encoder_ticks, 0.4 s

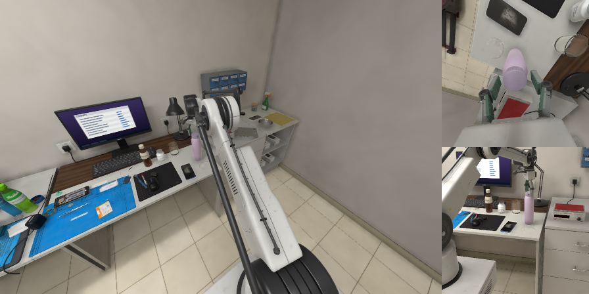R joints 12 62 107 0 90 45, 901 -183 228, 0 0 -100, 83 55 0, 68. Torso joints 360. Camera 53 152 800, 66 -44 -61, -55 -84 0
2183,2752,3264,2047,3070,2557,68,360

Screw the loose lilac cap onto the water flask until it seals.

2183,2752,3265,2047,3070,2541,28,360
